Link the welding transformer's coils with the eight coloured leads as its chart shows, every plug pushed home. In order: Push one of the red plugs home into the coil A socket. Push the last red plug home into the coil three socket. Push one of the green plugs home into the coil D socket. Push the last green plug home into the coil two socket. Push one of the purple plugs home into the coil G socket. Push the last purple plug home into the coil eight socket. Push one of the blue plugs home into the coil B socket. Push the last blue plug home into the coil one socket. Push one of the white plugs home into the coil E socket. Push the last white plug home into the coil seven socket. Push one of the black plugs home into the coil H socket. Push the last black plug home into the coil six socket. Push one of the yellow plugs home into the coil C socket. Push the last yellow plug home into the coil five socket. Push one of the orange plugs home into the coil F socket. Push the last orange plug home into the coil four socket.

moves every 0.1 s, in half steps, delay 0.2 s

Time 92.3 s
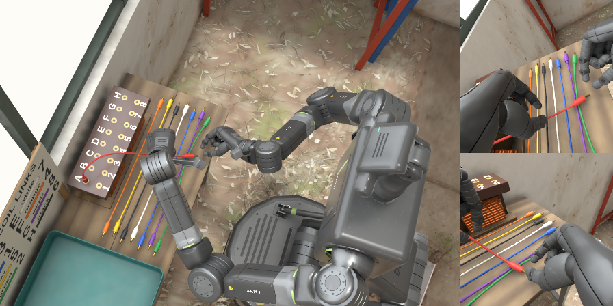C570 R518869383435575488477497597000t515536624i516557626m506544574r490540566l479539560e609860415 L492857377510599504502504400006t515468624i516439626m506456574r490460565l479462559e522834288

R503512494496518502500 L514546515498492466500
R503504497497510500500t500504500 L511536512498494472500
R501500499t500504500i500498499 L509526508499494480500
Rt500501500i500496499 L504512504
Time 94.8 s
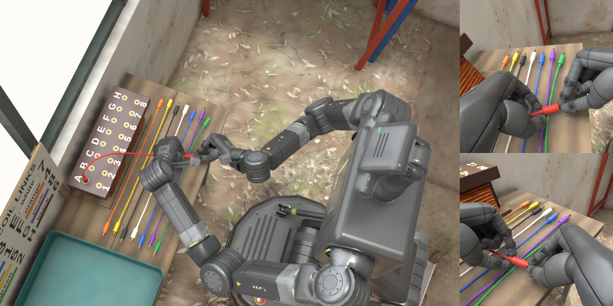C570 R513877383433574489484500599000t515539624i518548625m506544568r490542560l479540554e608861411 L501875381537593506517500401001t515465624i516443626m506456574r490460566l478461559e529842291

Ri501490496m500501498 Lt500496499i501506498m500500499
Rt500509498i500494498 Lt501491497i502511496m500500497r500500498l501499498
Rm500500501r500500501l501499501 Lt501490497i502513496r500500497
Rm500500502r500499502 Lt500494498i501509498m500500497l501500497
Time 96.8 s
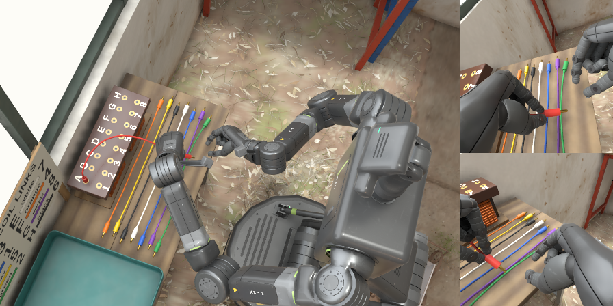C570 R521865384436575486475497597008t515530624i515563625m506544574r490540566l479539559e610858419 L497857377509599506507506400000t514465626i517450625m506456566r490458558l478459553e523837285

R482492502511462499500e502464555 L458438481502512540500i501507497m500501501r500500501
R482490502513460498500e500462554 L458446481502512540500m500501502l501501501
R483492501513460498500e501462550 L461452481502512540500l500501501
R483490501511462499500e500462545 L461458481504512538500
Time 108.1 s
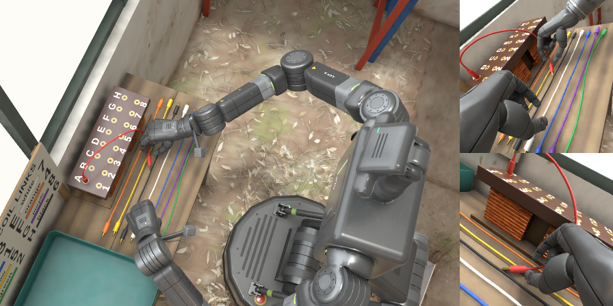C570 R477871382463590476407464508005t515532624i516560625m506544573r490540565l478539559e585835434 L482857331512597522545514412009t515469625i515436626m506456574r490460566l479461559e534843246

Rt500499500i500501500m500500501r499500500l500500501
Rt500499501i500502501r500499501l500500501
hold
hold
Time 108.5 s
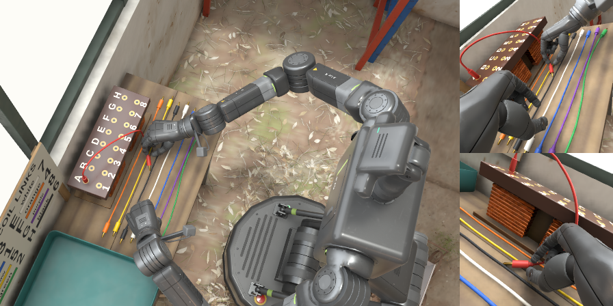C570 R477874382462589474408463508002t515534624i516559625m506543573r490540565l479539559e586836434 L482857331512597522545514412009t515469625i515436626m506456574r490460566l479461559e534843246

R497500497504492498500
R494504497507484498500
R491504498508482497500
R494504500507484495500
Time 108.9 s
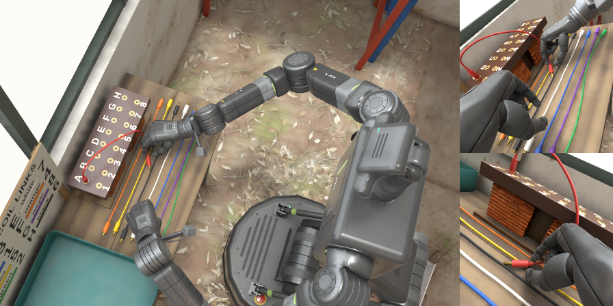C570 R477874382463589474407463504005t515533625i516561626m506543574r490540566l479539560e584834435 L482857331512597522545514412009t515469625i515436626m506456574r490460566l479461559e534843246

R497500500503490497500
hold
hold
hold
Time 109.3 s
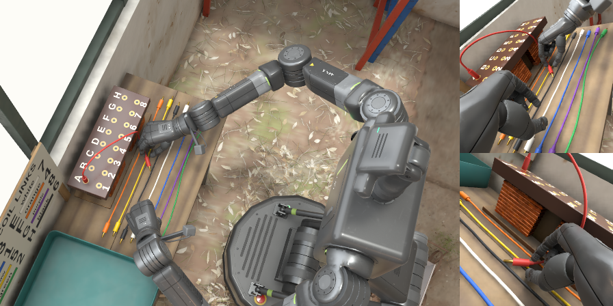C570 R476876382468591474406465495005t515533625i516561626m506543574r490540566l479539560e581830436 L482857331512597522545514412009t515469625i515436626m506456574r490460566l479461559e534843246

hold
hold
hold
R501498499
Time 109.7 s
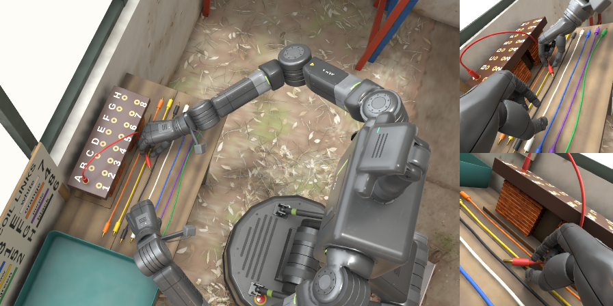C570 R476875382468591474406465495005t515533625i516561626m506543574r490540566l479539560e581829436 L482857331512597522545514412009t515469625i515436626m506456574r490460566l479461559e534843246

R503498497t500504500i500496500
R503500497t500507500i501494500
Ri501493500
R501498499t500506499i500498499
Rt500506499
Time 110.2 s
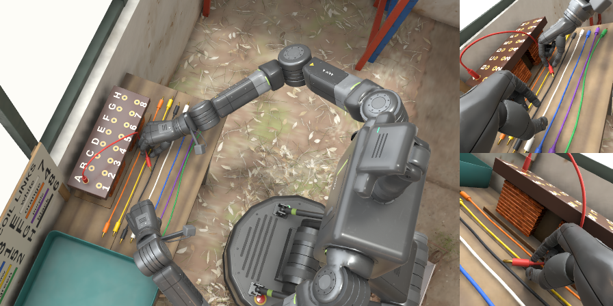C570 R476876382468591474406465495000t515537625i516558626m506543574r490540566l479539560e581830436 L482857331512597522545514412009t515469625i515436626m506456574r490460566l479461559e534843246

Rt501507498i501493498r500500499
Rt501510497i502487497m500500497r500500498l500500498
Rt501513495i502484495r500500497l501500497
Ri502485495m500500497r500500497
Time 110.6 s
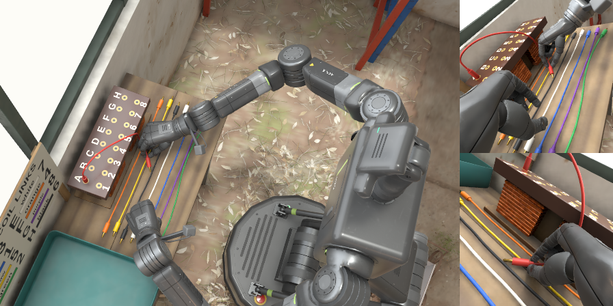C570 R476876381468591474406465495000t515540625i516558626m506544574r490540566l479539560e581830436 L482857331512597522545514412009t515469625i515436626m506456574r490460566l479461559e534843246

Rm500500497r500500497l501501497
Rm500500497r500500497
Rm500500497r500500497l500500498
Rm500500497r500500497l500500498
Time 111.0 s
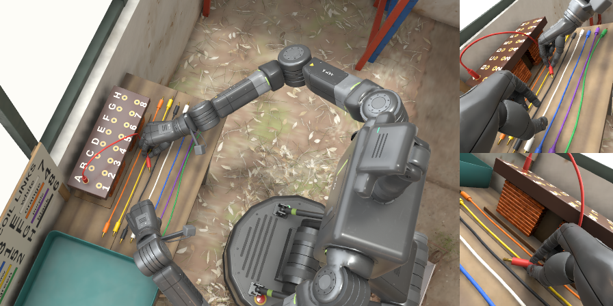C570 R476876381468591474406465495000t515539625i516556626m506544568r490540561l479540555e581830436 L482857331512597522545514412009t515469625i515436626m506456574r490460566l479461559e534843246

hold
R507490498m500500497r500501498l500501498e499490507
R515476495e505486512
R522464493m500500497r500501498l500501498e509488516
R526460491
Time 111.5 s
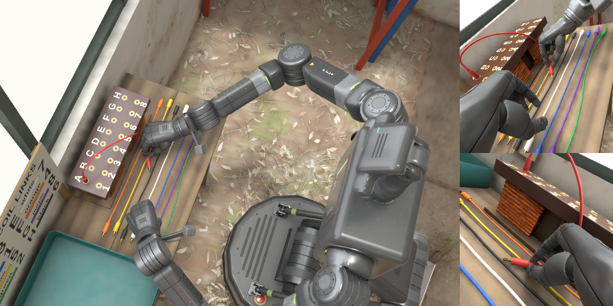C570 R477874381468591474406465495000t515539625i516556626m506544565r491540558l479541553e582828437 L482857331512597522545514412009t515469625i515436626m506456574r490460566l479461559e534843246

R522468493
Rt501510497i502490497m500501499r499502499l500501499
Rt500507498i501493498m500501500r499502500l500501500
Rm500500502r499501501l500500501
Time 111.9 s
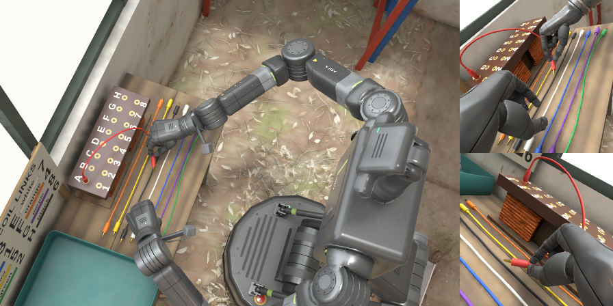C570 R481868380467591474406465495000t515539625i516555626m506544563r490541556l478541551e583827439 L482857331512597522545514412009t515469625i515436626m506456574r490460566l479461559e534843246

Rm500500503r500500502l501499502
Rr500500502l501499502
hold
R504504498
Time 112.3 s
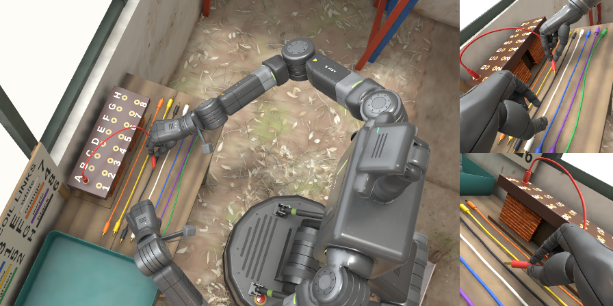C570 R481868380468591474406465495000t515539625i516555626m506545566r490542558l479541553e583827439 L482857331512597522545514412009t515469625i515436626m506456574r490460566l479461559e534843246

R507514498
R507518498
R506516500m500499501r500500501
R503508500t501504498i501496498m500500502r500500502l500500501
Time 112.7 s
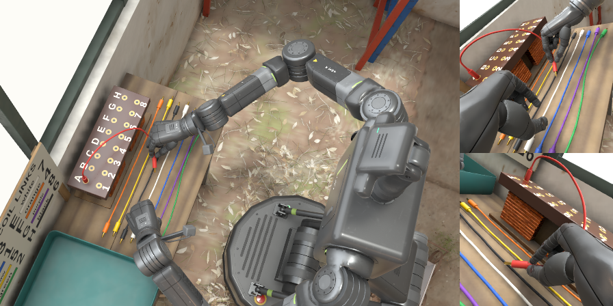C570 R482871379468591474406465495000t515539625i516555626m506545566r490542559l479541553e584829439 L482857331512597522545514412009t515469625i515436626m506456574r490460566l479461559e534843246

Rt501498499i500502499m500498504r500498503l501499504
Rt500492499i499507499m500498505r500499503l500500503
Rt500492500i499508500m500499504l500500503
Rr500500502l500500502
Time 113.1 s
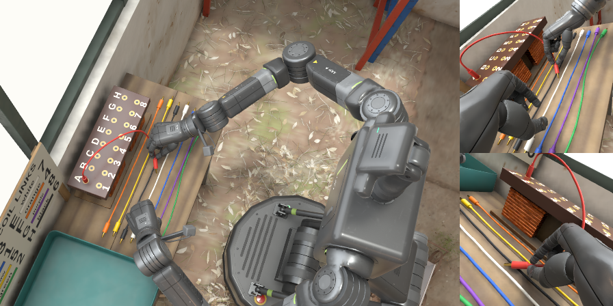C570 R482872380468591474406465495000t515537624i516557625m506543570r490541562l479540556e584829439 L482857331512597522545514412009t515469625i515436626m506456574r490460566l479461559e534843246

Rm500500502r500500502
Ri500501500m500500502r500500502
Rm500501502r500500502l500499501
hold
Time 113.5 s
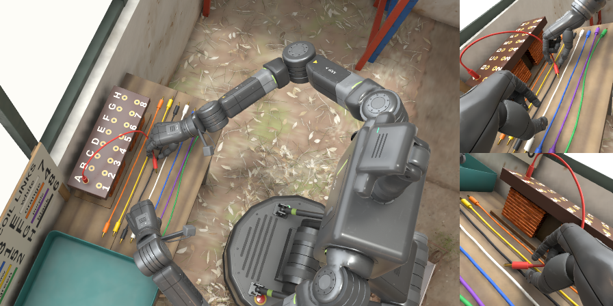C570 R482872379468591474406465495007t515531624i515563625m507543574r490541564l479540558e584829439 L482857331512597522545514412009t515469625i515436626m506456574r490460566l479461559e534843246

hold
R498498496504496493500l501500501
R497498492508494483500
R492496488513492474500
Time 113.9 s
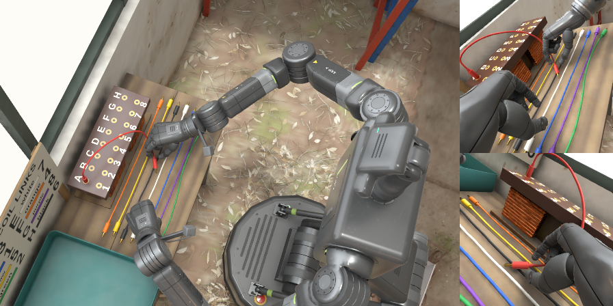C570 R482872379469592475406467494008t515530624i515564625m507544574r490541566l478539559e584829439 L482857331512597522545514412009t515469625i515436626m506456574r490460566l479461559e534843246

R492496485515490468500
R495494485515490468500
R496496486513490471500
R498502490507494480500
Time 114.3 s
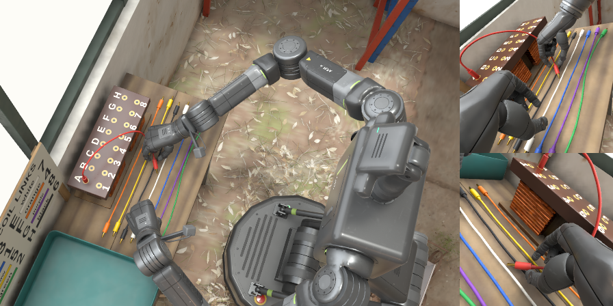C570 R481872377489598482402486486008t515530624i515564625m507544574r490541566l479539560e573819436 L482857331512597522545514412009t515469625i515436626m506456574r490460566l479461559e534843246

R498506496504496490500
R501514501
R501514501501500499500
R501510501
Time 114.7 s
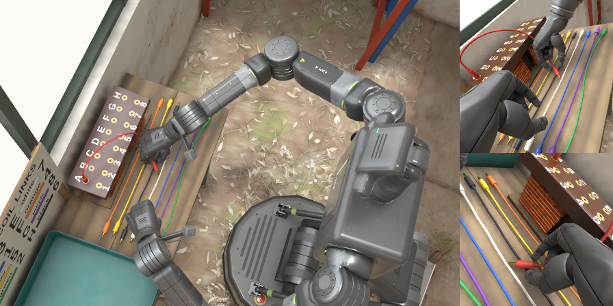C570 R480874376499599485402496482008t515530624i515564625m507544574r490541566l479539560e569817433 L482857331512597522545514412009t515469625i515436626m506456574r490460566l479461559e534843246

hold
hold
hold
R504500496
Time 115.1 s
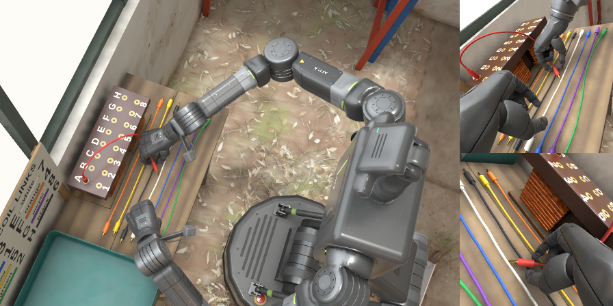C570 R480875376499599486402497482008t515530624i515564625m507544574r490541566l479539560e568817433 L482857331512597522545514412009t515469625i515436626m506456574r490460566l479461559e534843246

R504502493
R504504487
R502504489
hold
hold
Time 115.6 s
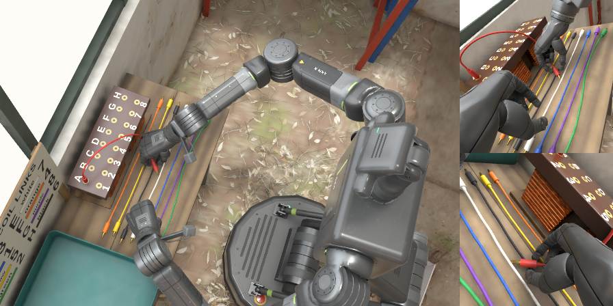C570 R481876374499599486402497482008t515530624i515564625m507544574r490541566l479539560e568818432 L482857331512597522545514412009t515469625i515436626m506456574r490460566l479461559e534843246

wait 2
R501496501t500503500i500497500
Rt500505500i500495500
Ri500495500
R501496501t500505500i500495500
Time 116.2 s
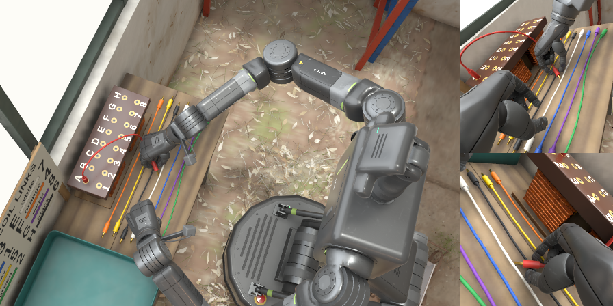C570 R481876374499599486402497482005t515533624i516561626m507544574r490541566l479539560e568818432 L482857331512597522545514412009t515469625i515436626m506456574r490460566l479461559e534843246

Rt501503499i501496499
Rt501508498i501491498m500500498r500500499l500500499
Rt501513496i502487496m500500497r500500497l500500497
Rt501514496i502486496m500500497
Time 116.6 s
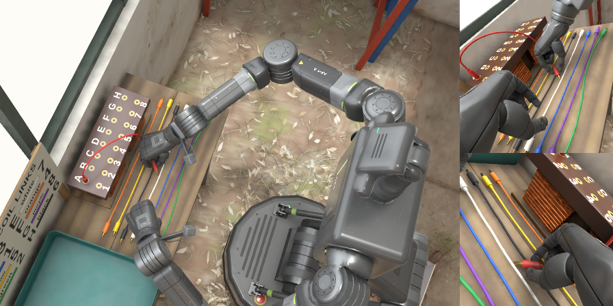C570 R481876374499599486402497482002t515534625i516558626m507544573r490541565l479539559e568818432 L482857331512597522545514412009t515469625i515436626m506456574r490460566l479461559e534843246

Ri502487495m500500497r500500497l501500497
Rm500500497r500500497l501501498
Ri502487495m500500497l501501498
Rm500500497r500500497l500500498
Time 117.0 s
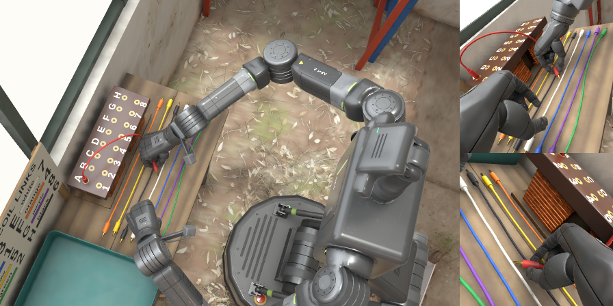C570 R481876374499599486402497482001t515535625i516558626m507544570r490541562l479540556e568818432 L482857331512597522545514412009t515469625i515436626m506456574r490460566l479461559e534843246

hold
Rm500500497r500501497l500500498
R504490498
R508476497m500500497r500501498l500501498e500484508
R513464498
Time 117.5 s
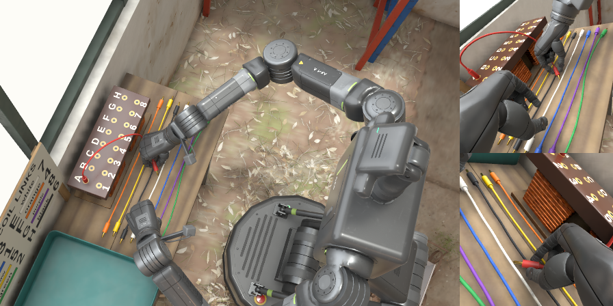C570 R481875374499599486402497482001t515535625i516558626m507544566r490541558l479540553e568818432 L482857331512597522545514412009t515469625i515436626m506456574r490460566l479461559e534843246

R514460496m500501498r499501498
R511466497
R507480498
hold
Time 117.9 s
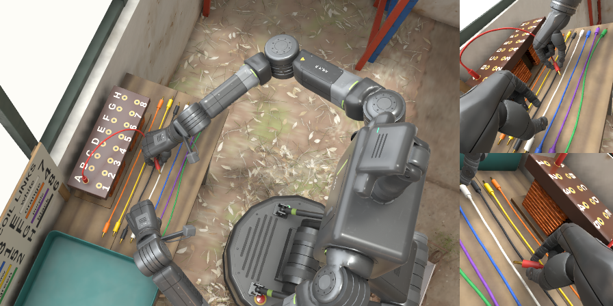C570 R483869373499599486402497482002t515535625i516558626m507545563r490542556l478541552e568814434 L482857331512597522545514412009t515469625i515436626m506456574r490460566l479461559e534843246

hold
hold
R508480497504496504500 L505514497
R514462494509492508500 L509532492
R514446491516486515500 L512540489
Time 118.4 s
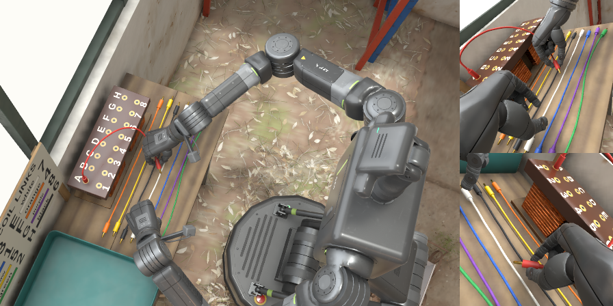C570 R483868373499599487402496482002t515535625i516558626m507545563r490542556l478541551e569814435 L482858331512597522544514412009t515469625i515436626m506456574r490460566l479461559e535843246

R508442488521482516500 L511532491
R496444486525480520500 L507520495
R485448484527478521500 L504508498
R481456483528476520500
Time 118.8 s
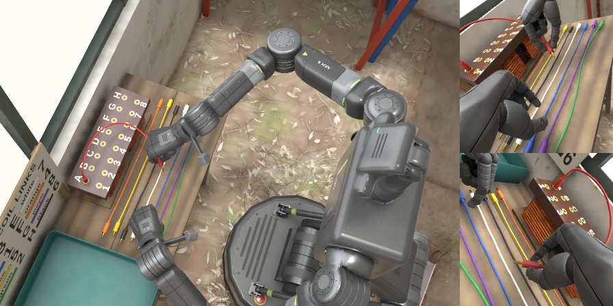C570 R484857371489599499405489470002t515535625i516558626m507545563r490542556l478541551e568809436 L484865329512597522544514412009t515469625i515436626m506456574r490460566l479461559e538846244

R479456484528476520500e478466488
R479458484527478521500e481468488
R479460487525478523500
R479464487527476521500
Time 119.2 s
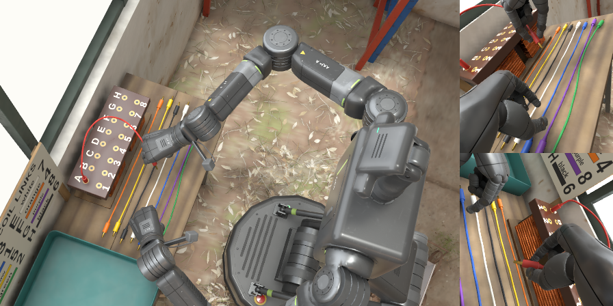C570 R479849369474595514413483453002t515535625i516558626m507545563r490542556l478541551e564803434 L484865329512597522545514412009t515469625i515436626m506456574r490460566l479461559e539846244

R479466487527476521500
R482468487528478523500
R481470488528478523500
R482474487528478523500
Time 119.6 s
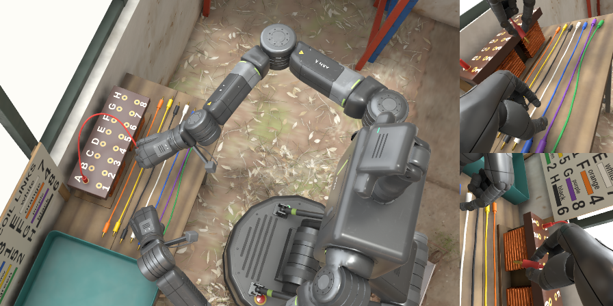C570 R474842367457587526425482437002t515535625i516558626m507545563r490542556l478541551e561799432 L484865329512597522545514412009t515469625i515436626m506456574r490460566l479461559e539846244

R482478490527476521500
R482482490527476521500
R484484491527476521500
R482486490528478523500
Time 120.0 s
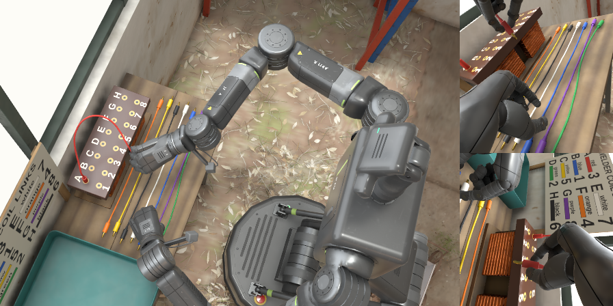C570 R469838364441574533438485423002t515535625i516558626m507545563r490542556l478541551e559797430 L484865329512597522545514412009t515469625i515436626m506456574r490460566l479461559e539846244

R484486491525478523500e494488495
R482486490525476523500e494488495
R481486491527478521500
R469492499525480520500
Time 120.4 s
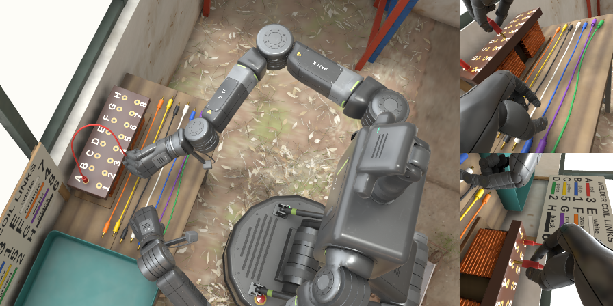C570 R465835362426557535453492412002t515535625i516558626m507545563r490542556l478541551e558795429 L484865329512597522545514412009t515469625i515436626m506456574r490460566l479461559e539846244

R456498507521484516500
R453508514510490509500
R455516514
R470524513
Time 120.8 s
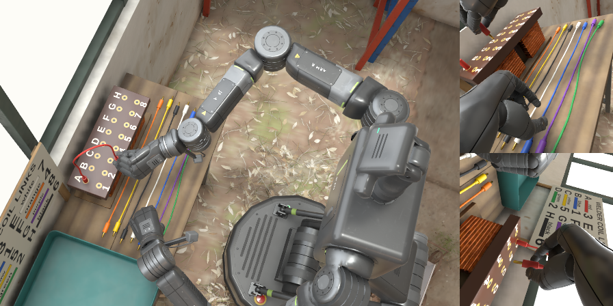C570 R457834363416544533463500407002t515535625i516558626m507545563r490542556l478541551e556794426 L484865329512597522545514412009t515469625i515436626m506456574r490460566l479461559e539846244

R486522506
R497514503
hold
hold
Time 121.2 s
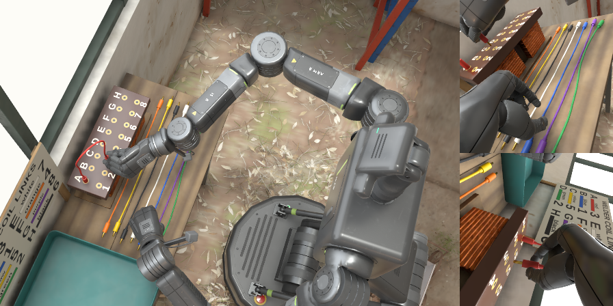C570 R452839364416544533464500407002t515535625i516558626m507545563r490542556l478541551e555797424 L484865329512597522545514412009t515469625i515436626m506456574r490460566l479461559e539846244

hold
hold
R505500507493500502500
R506502511486500504500
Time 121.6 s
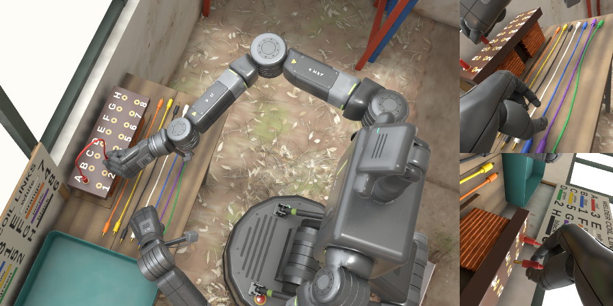C570 R452839364416544533464500407002t515535625i516558626m507545563r490542556l478541551e555798424 L484865329512597522545514412009t515469625i515436626m506456574r490460566l479461559e539846244

R506504514482500505500
R505502510481500507500
R503504508488500505500
R503506503
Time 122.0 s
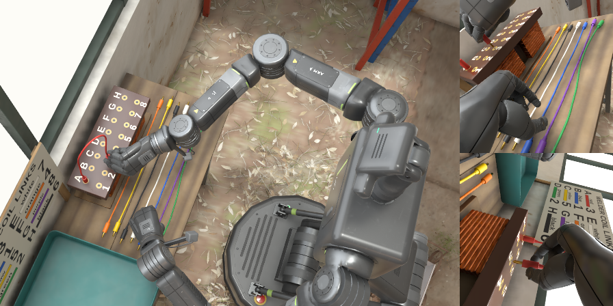C570 R453840366415545528464488408002t515535625i516558626m507545563r490542556l478541551e559804427 L484865329512597522545514412009t515469625i515436626m506456574r490460566l479461559e539846244

R503506503
R501508501
hold
hold
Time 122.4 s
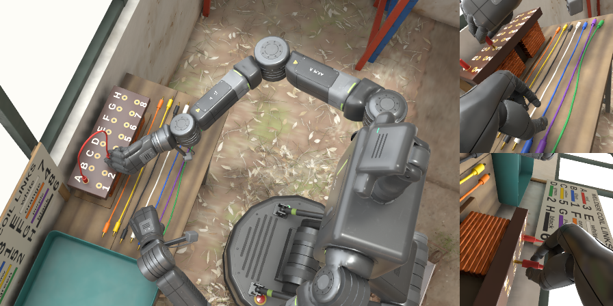C570 R453841366415544527464486408001t515535625i516558626m507545563r490542556l478541551e560807427 L484865329512597522545514412009t515469625i515436626m506456574r490460566l479461559e539846244

hold
R503500500
Rt501516495i503485495r500501500l500501499
R503504503t501517494i503483494
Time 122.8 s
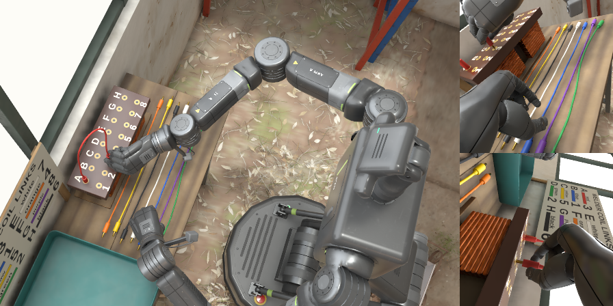C570 R453841366415544527464486408001t515535625i516558626m507545563r490542556l478541551e560808427 L484865329512597522545514412009t515469625i515436626m506456574r490460566l479461559e539846244

R503506503t501517494
R504508504i503482493
R503508503
R503508503
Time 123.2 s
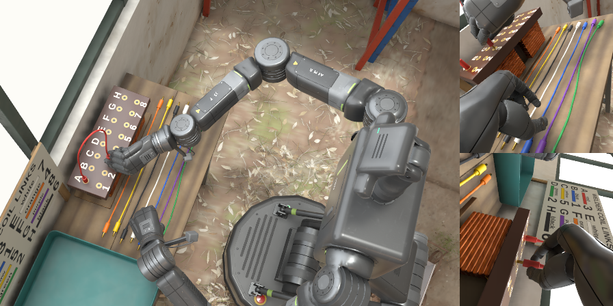C570 R453842366414544527464486408001t514536624i516558626m507545563r490543556l478542551e560808427 L484865329512597522545514412009t515469625i515436626m506456574r490460566l479461559e539846244

R500506503
hold
hold
hold
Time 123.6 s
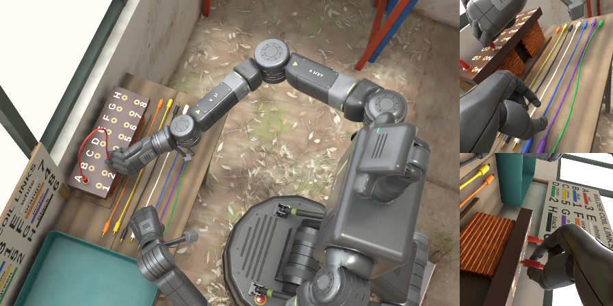C570 R453843367414544527464486408000t514537624i517558626m507545563r490543556l478542551e560809427 L484865329512597522545514412009t515469625i515436626m506456574r490460566l479461559e539846244

Rt504515495
Rt503511497i501487496
Rt501503499i500496499
Rt499500500i500501500
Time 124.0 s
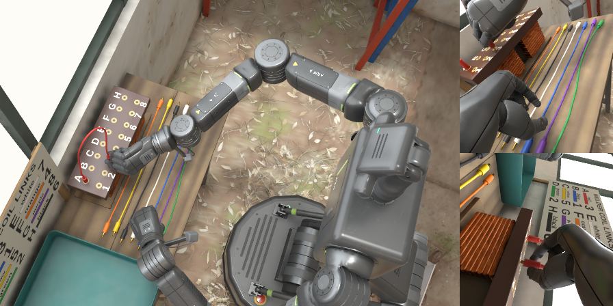C570 R453843367414544527464486408001t514536624i517558626m507545563r490543556l478542551e560809427 L484865329512597522545514412009t515469625i515436626m506456574r490460566l479461559e539846244

Rt499499500i500501500
Rt500498500i500502500
Rt500498500
R503496500t501496499i500503499
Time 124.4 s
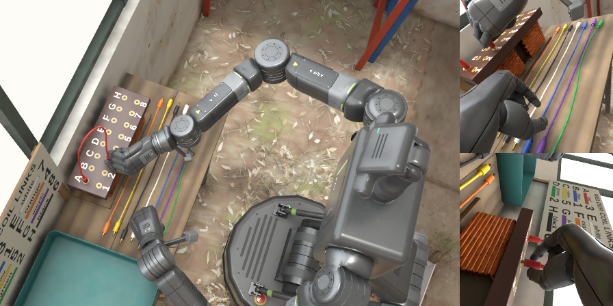C570 R453844367415545527464486408004t513534625i517561627m507545563r490543556l478542551e560809427 L484865329512597522545514412009t515469625i515436626m506456574r490460566l479461559e539846244

Rt501497500m500500501
Rt501498500i499502499m500499505r500500503l500499501
Rm500498507r500499504l501498505
R503496500499500499500i499500500m500499507r500498507l500498504
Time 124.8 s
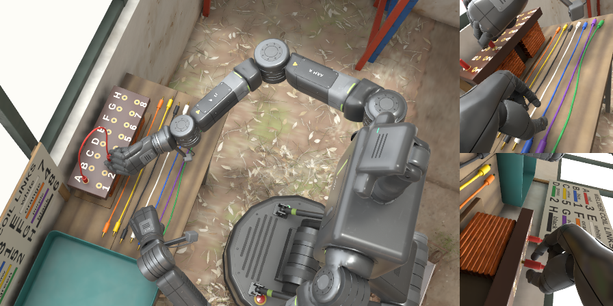C570 R453844367415545527464486408008t514531624i517563625m507545565r490543557l478542551e560809427 L484865329512597522545514412009t515469625i515436626m506456574r490460566l479461559e539846244

R501490499501498490500i499499500m499500505r500499504l501498506
R501482499503498481500t501500500r500500503
R500472497507498474500m500500502r500500502l501500504
R501474499507498471500m500500502r500500502
